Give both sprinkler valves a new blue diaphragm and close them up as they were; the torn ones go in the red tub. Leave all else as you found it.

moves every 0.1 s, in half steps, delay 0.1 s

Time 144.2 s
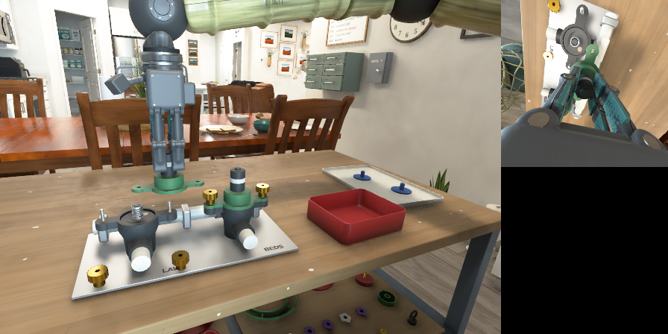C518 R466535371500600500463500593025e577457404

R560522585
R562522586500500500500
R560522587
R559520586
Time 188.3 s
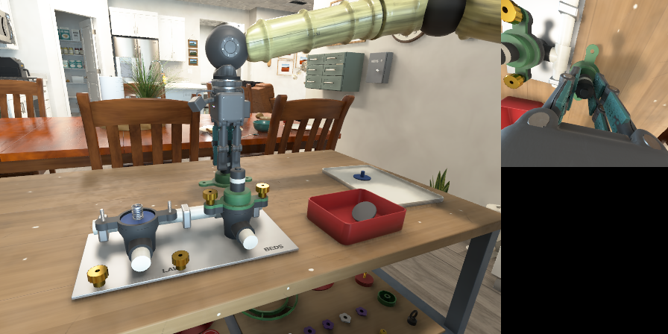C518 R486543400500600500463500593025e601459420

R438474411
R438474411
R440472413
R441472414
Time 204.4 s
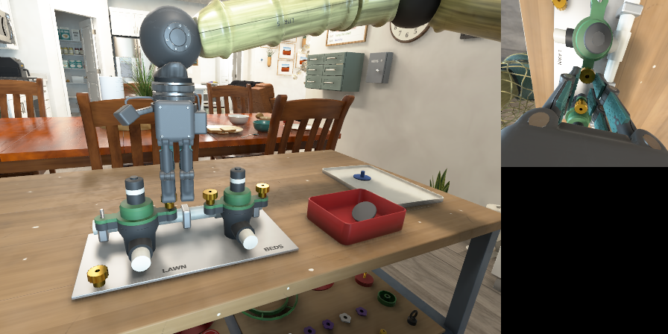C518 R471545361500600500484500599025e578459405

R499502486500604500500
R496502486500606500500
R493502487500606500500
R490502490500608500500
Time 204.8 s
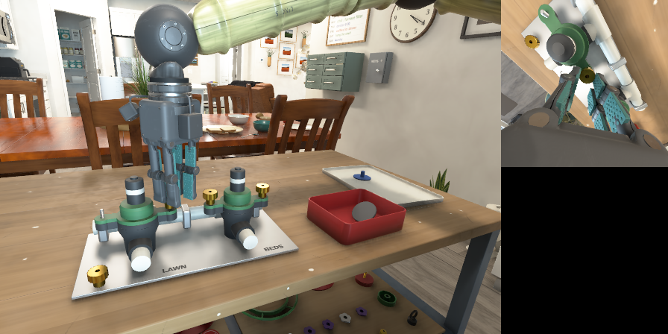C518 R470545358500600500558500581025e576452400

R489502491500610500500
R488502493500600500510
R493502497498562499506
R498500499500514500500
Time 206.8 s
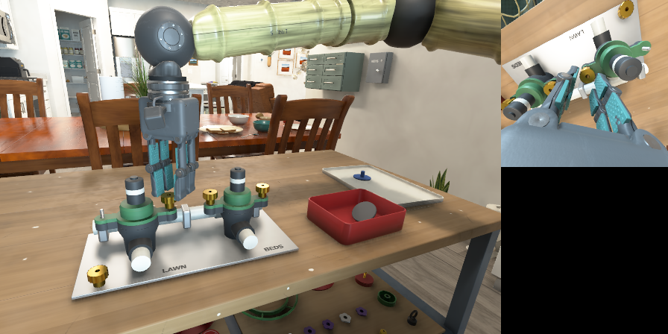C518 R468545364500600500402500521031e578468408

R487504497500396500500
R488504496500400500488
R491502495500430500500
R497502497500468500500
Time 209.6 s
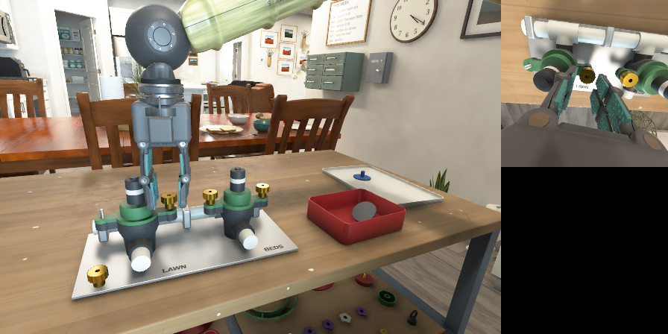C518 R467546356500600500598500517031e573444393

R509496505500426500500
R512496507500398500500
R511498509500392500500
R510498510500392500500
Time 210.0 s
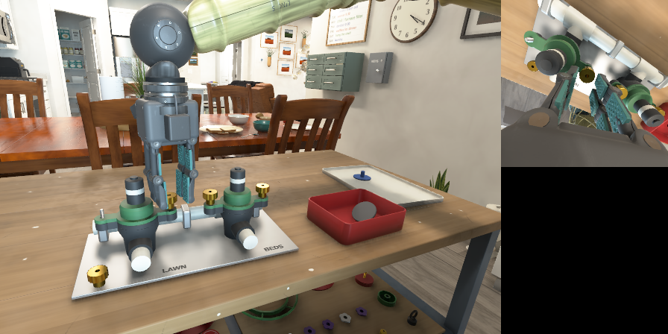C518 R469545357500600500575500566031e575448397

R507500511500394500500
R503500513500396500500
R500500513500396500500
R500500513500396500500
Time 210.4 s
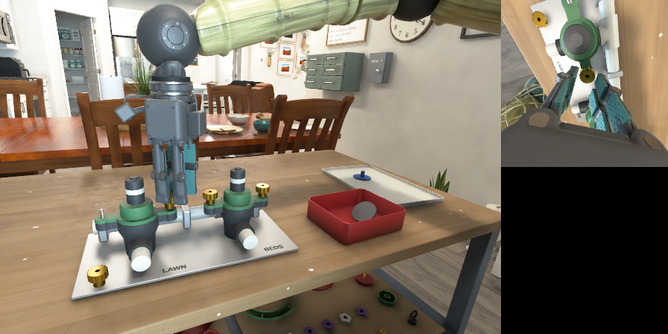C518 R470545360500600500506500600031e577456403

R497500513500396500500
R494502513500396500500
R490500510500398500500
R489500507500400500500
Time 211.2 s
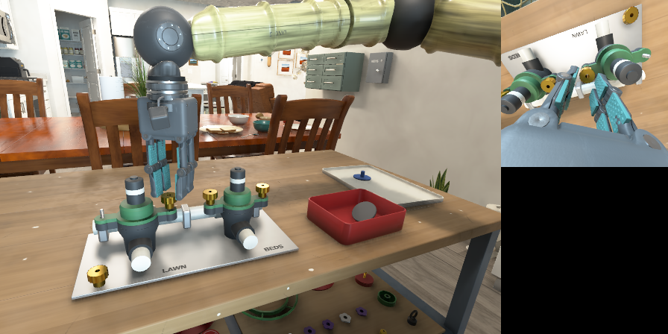C518 R467545364500600500400500510031e577469408

R488504496500398500500
R490502497500416500488
R494502498500452500500
R500500500500502500500
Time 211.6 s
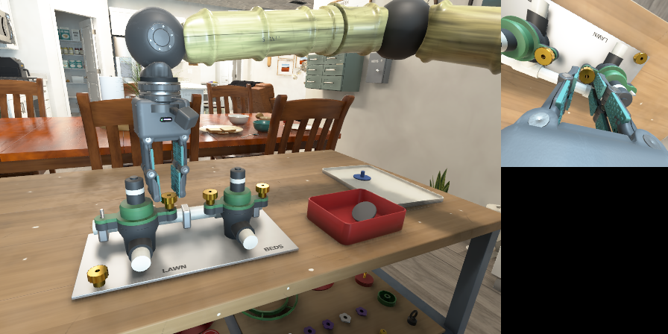C518 R465545363500600500416500446024e575474408

R507500501500556500500
R513500503500590500500
R514500501500604500500
R514500499500606500500
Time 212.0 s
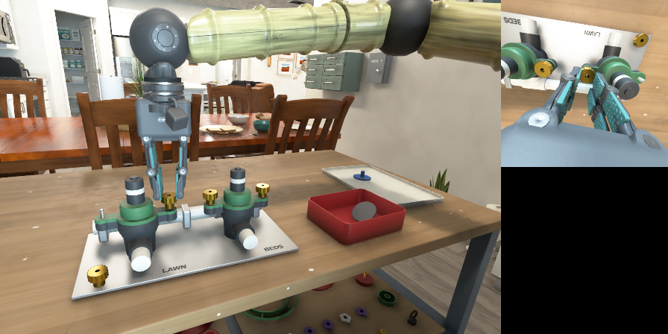C518 R466545364500600500401500487023e576472408

R514500496501602498500
R512500494501600498500
R512500492501600498500
R509500489498602499500
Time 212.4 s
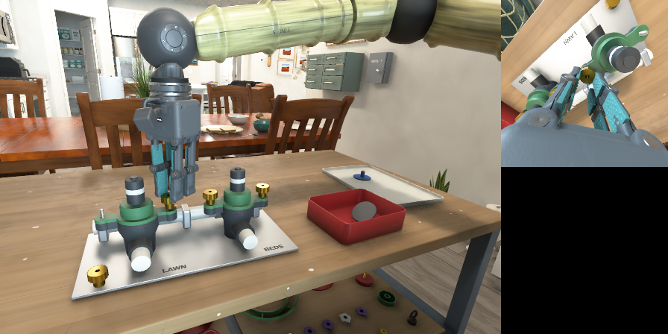C518 R469545363500600500420499560023e578466408

R507500488498604499500e499478492
R506500487500604500500e496476489
R504500485500604500500
R500500484498604499500
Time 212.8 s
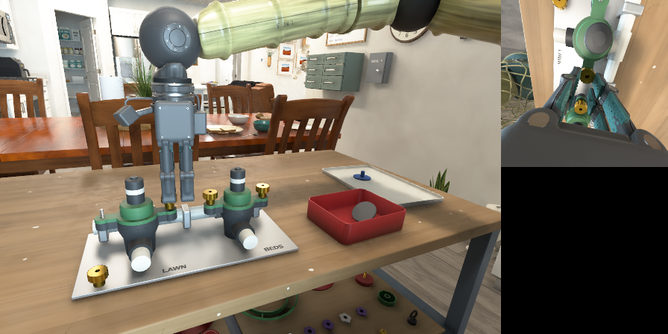C518 R471545361500600500484500599023e578461406

R497500485498604499500
R496502486500604500500
R493502487500606500500
R490502490500608500500
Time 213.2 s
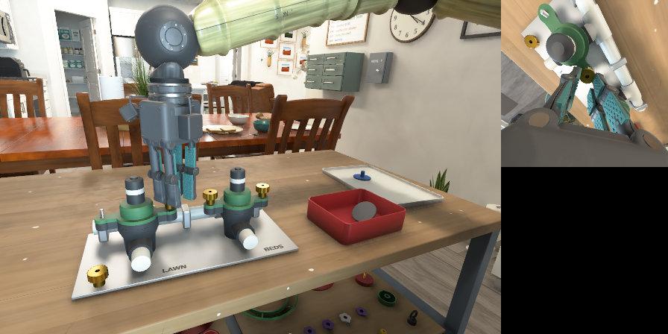C518 R470545358500600500558500582023e576454402

R489502491500610500500
R488502493501600498510
R493500497501562498508
R498500499500514500500
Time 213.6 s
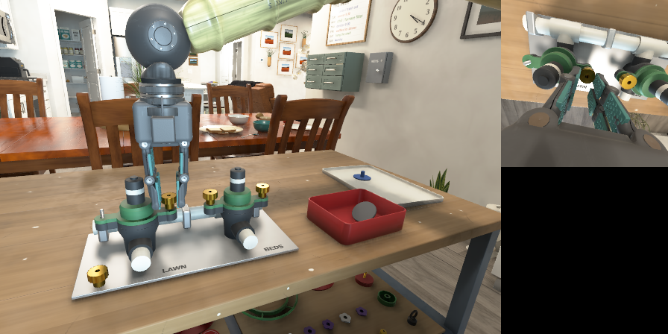C518 R467546356500600500598500520031e573446395

R506496502499456502500
R511496506499412502500
R511498509500394500500
R510498510500392500500
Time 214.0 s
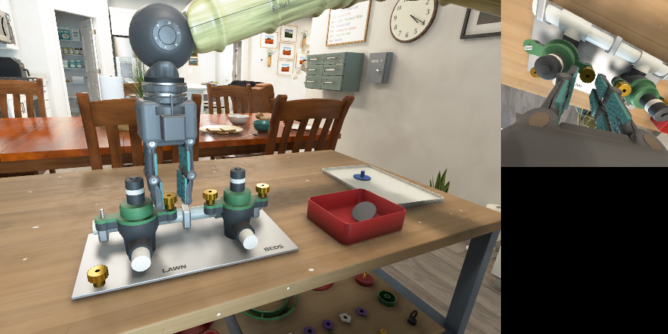C518 R469545357500600500583500556031e574448397

R510500510500394500500
R506500512500394500500
R503500513500396500500
R500500513500396500500
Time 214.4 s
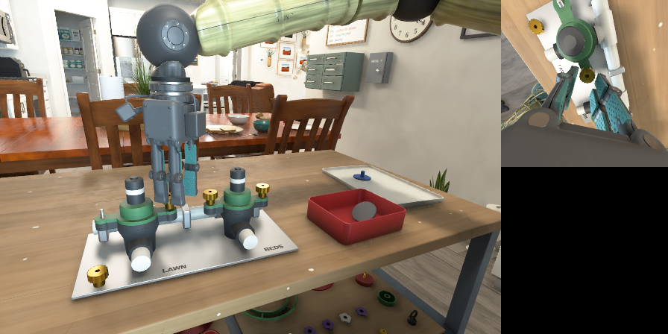C518 R470545359500600500517500598031e577456404

R497500513500396500500
R496500512500398500500
R494500511500398500500
R492500509500398500500
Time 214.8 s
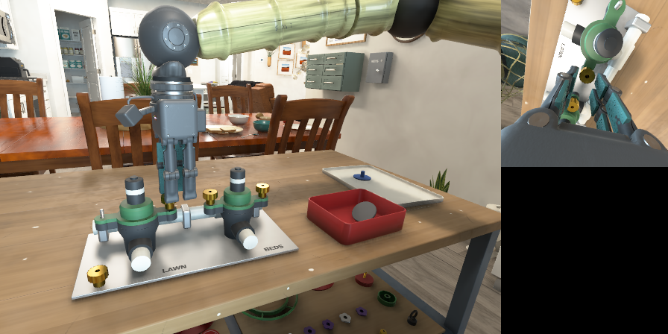C518 R470545362500600500444500583031e578463407

R489500507500398500500
R488500506500398500500
R486500501500398500500
R487500500500398500500
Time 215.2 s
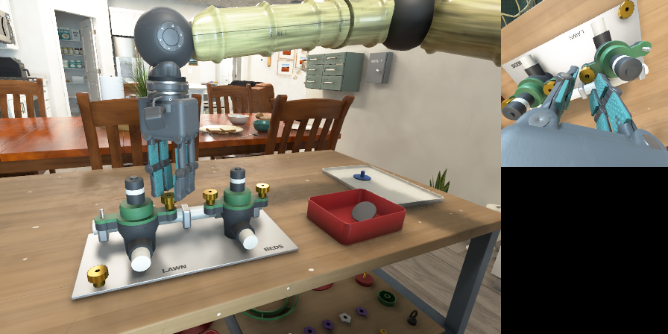C518 R467545364500600500402500521031e578469408

R487502497500396500500
R487502497500398503488
R493504497500428500500
R497502497500468500500
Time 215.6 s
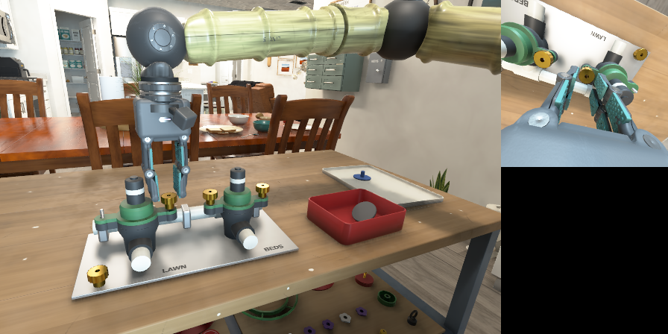C518 R465545363500600500414500450027e576474408

hold
R500500500502498501500
hold
R500500500500500500500
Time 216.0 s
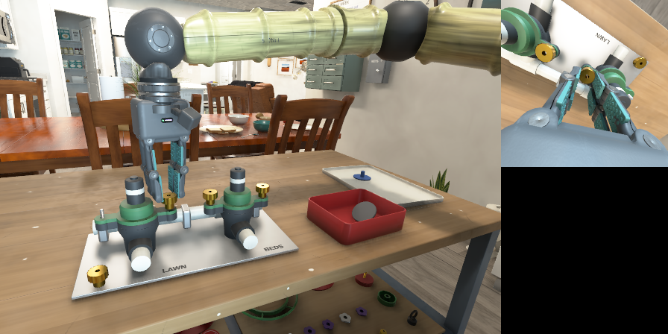C518 R465546363500600500418500443024e575475408

hold
hold
R506500502500544500500
R510500503500586500500
R513500503500602500500
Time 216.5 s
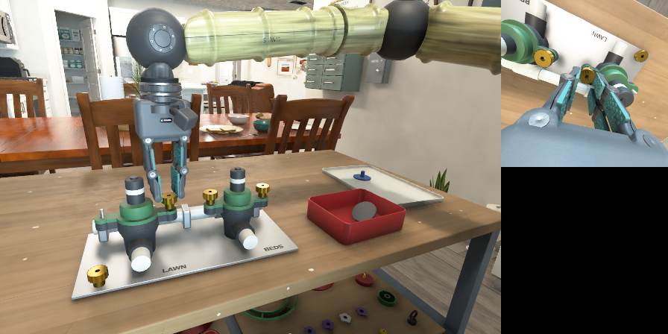C518 R465546363500600500407500462024e575474408

R514500501500604500500
R514500499501604498500
R514500496500602497500
R511500493498600499500
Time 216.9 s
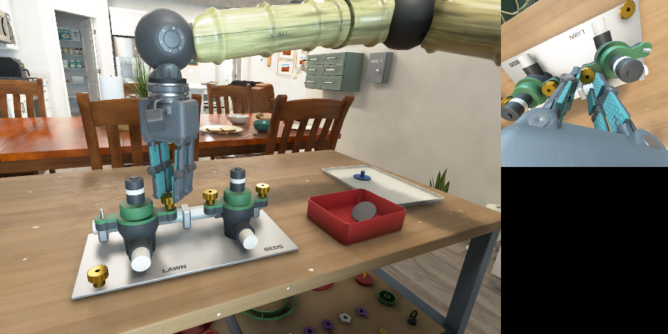C518 R468546363500600500407500537023e578469408

R510500490500600500500
R509500489501602498500
R507500488500604497500
R504500485498604499500
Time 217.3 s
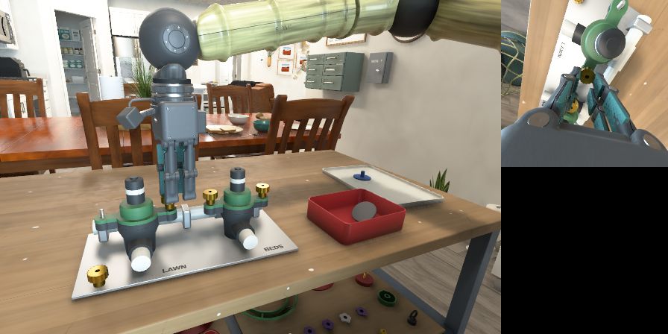C518 R470546362500600500458500591023e578463407

R501500486500604500500
R499500486500602500500
R497500485500604500500
R494500488500606500500
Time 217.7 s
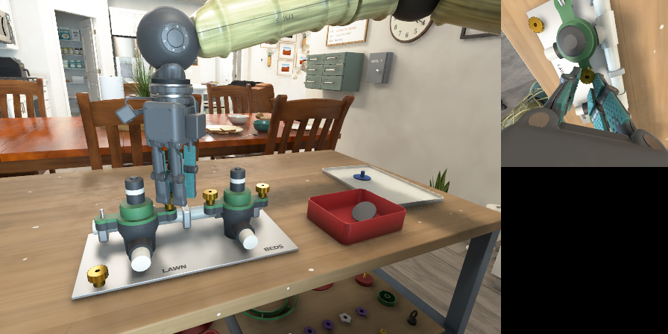C518 R470546359500600500533500594023e577456403

R492500488500608500500
R490500490501610498500
R488500493501608498510
R491500495500578500508
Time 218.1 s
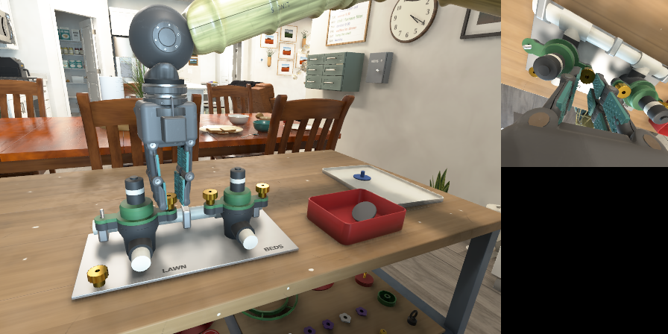C518 R468546357500600500591500541023e574449397

R496498499500536500500
R503498500500480500500
R510496503500428500500
R511496506500398500500
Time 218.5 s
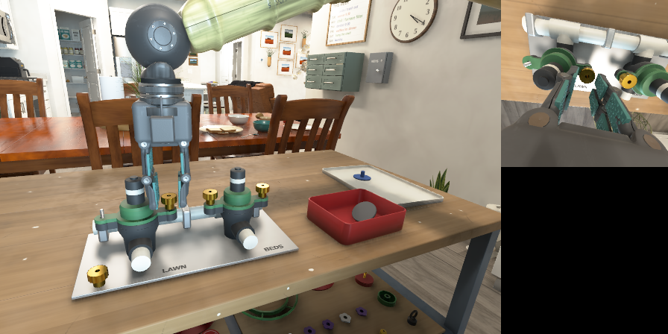C518 R468546356500600500595500531031e573446395

R511498512500390500500
R510500510500392500500
R507500511500394500500
R506500512500396500500
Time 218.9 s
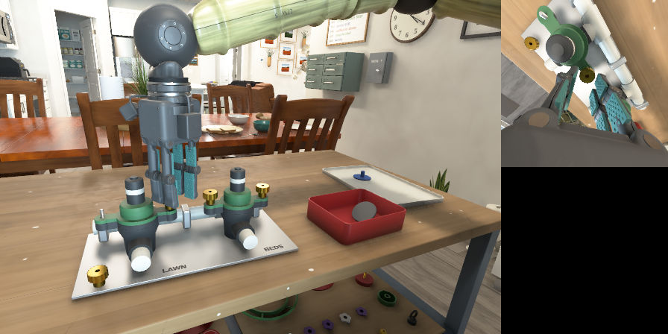C518 R470545358500600500543500590031e576453401

R501500511500396500500
R499500514500396500500
R496500512498396499500
R493500512500396500500
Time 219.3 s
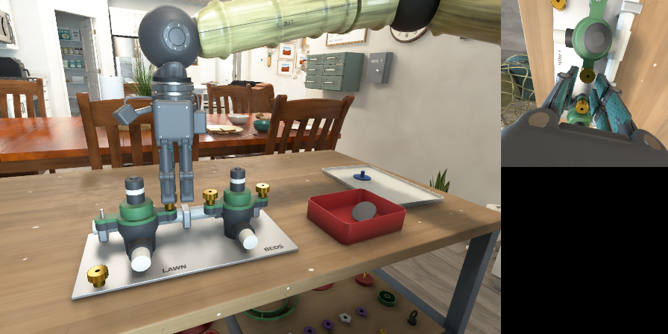C518 R470545361500600500468500595031e578461406

R491500511500398500500
R491500508500398500500
R489500504500400500500
R487500503500398500500
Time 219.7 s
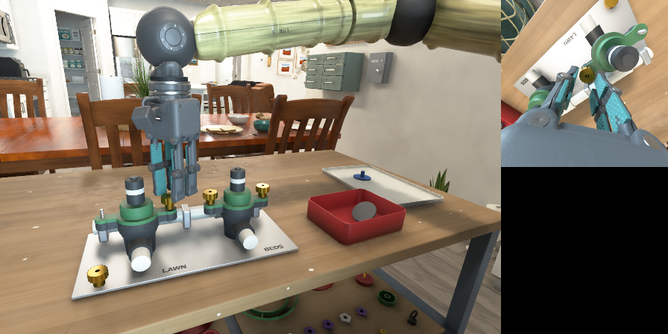C518 R469545363500600500411500546031e578467408

R486500501500398500500
R487502500500396500500
R487502497500396500500
R488502496500416500488
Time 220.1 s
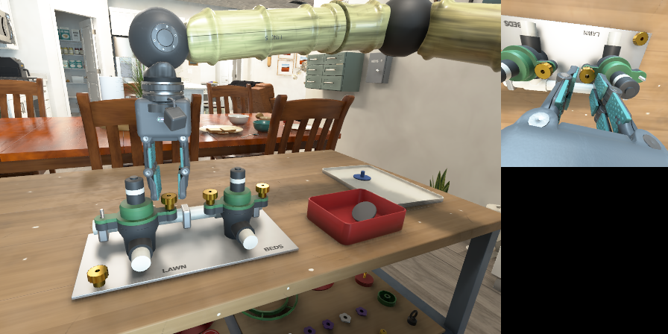C518 R466545364500600500404500471031e576473408

R495502496500452500500
R503500500500502500500
R507500503502556501500
R512500504502590501500
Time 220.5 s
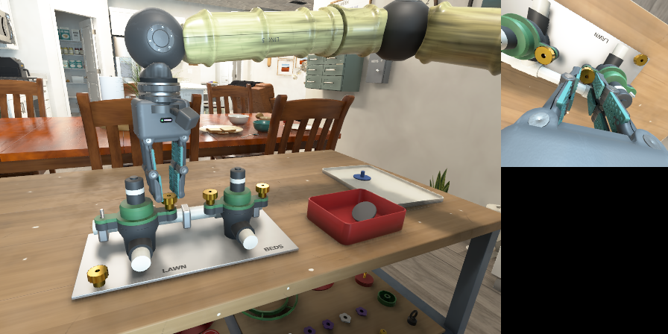C518 R465546363500600500412500453023e575475408

R513500503500604500500e509488505
R513500500500604500500e512484504
R513500497500602500500
R512500494500602500500
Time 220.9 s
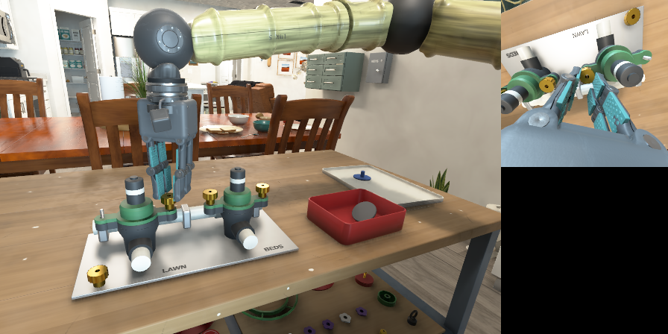C518 R468546364500600500403500526023e577471409

R512500492500600500500
R510500490498602499500
R509500489498602499500
R506500487500604497500
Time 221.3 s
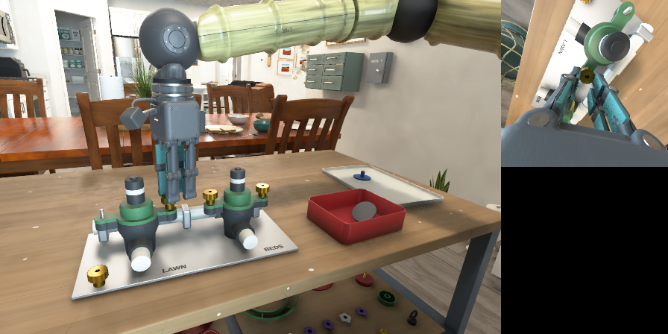C518 R470546362499600500448500585023e579465408

R504500485500604497500
R501500486500604500500
R499500486500602500500
R496500486500604500500
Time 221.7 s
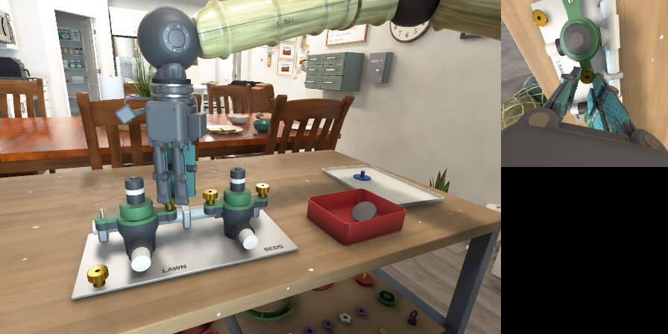C518 R470546359500600500523500597023e578459405

R494500488501604498500
R492500488501604498500
R489500491500606500500
R488500493500602500510
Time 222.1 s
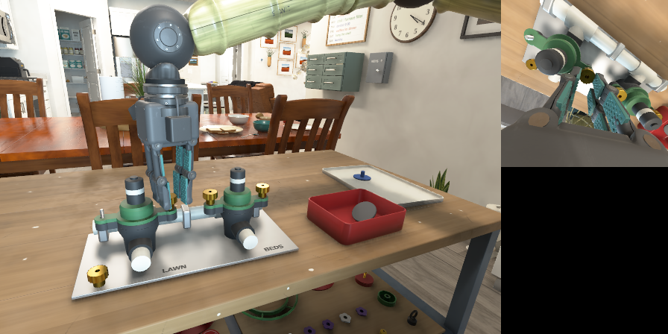C518 R469546357500600500585500553023e575451399

R493500497500566500508
R498500499500520500500
R506498502500462500500
R510496503500416500500
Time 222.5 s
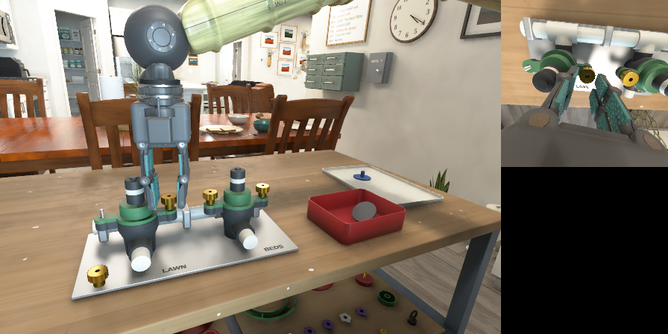C518 R468546356500600500598500521031e573447395

R512496507500396500500
R510498510499390502500
R508500512499392502500
R507500513500394500500
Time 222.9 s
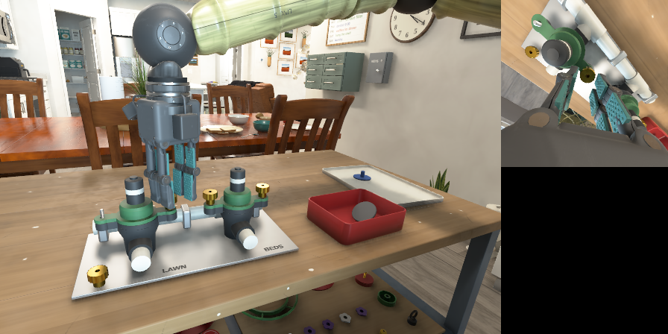C518 R470545358500600500556500583031e576453401

R504500511500396500500
R500500513500396500500
R497500513500396500500
R496500512500396500500
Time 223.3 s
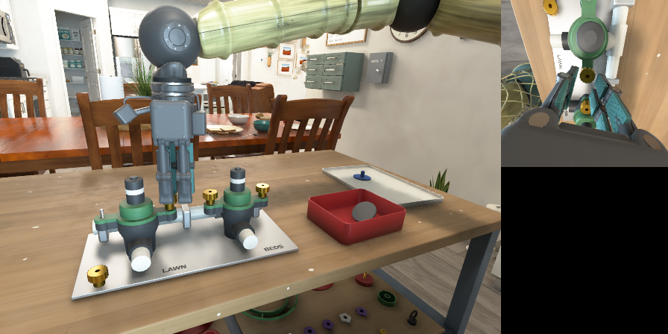C518 R470545361500600500481500598031e578461406

R494500511500396500500
R491500511500398500500
R489500507500398500500
R489500504500400500500
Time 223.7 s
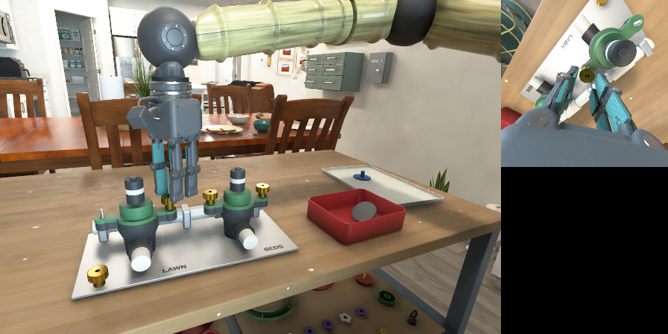C518 R469545363500600500418500557031e578467408

R486500501500398500500
R486502501500396500500
R486502499502396501500
R488502496502398501488
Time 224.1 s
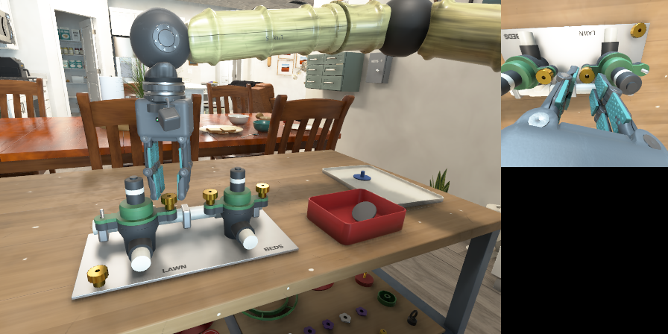C518 R466545364500600500401500485031e577473408

R493502497500426500500
R496500499500464500500
hold
R500500500500498500500
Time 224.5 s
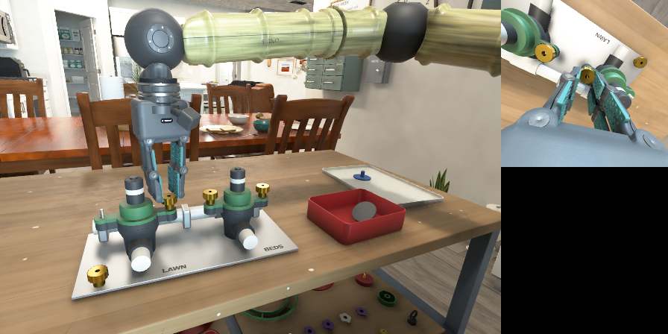C518 R465546363500600500418500443023e575476408

hold
hold
R506500502500544500500
R510500503500586500500
R513500503500602500500
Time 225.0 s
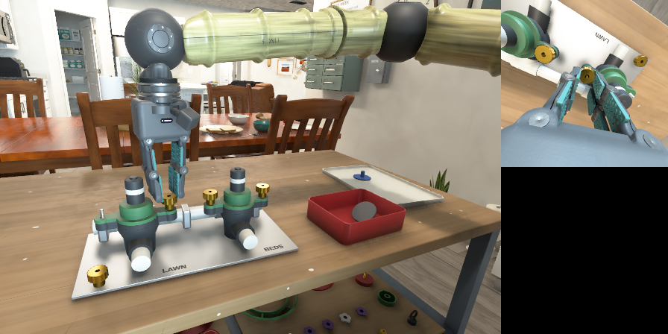C518 R465546363500600500412500453023e575475408

R513500500500604500500
R514500499500604500500e509480502
R512500494501600498500e506482499
R512500492501600498500
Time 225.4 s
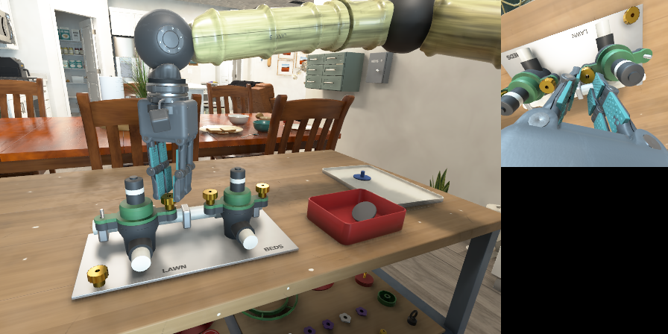C518 R468546364500600500404500528023e578470409

R510500490500602500500
R509500489500604500500
R507500488498604499500
R504500485498604499500
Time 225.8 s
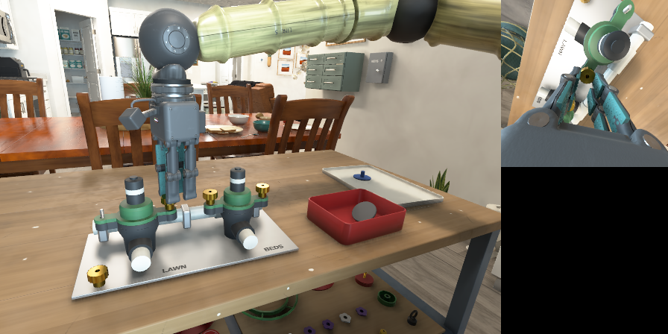C518 R470546362500600500450499586023e578465408

R501500486500604500500
R499500486500604500500
R496500486500604500500
R494500488498604499500
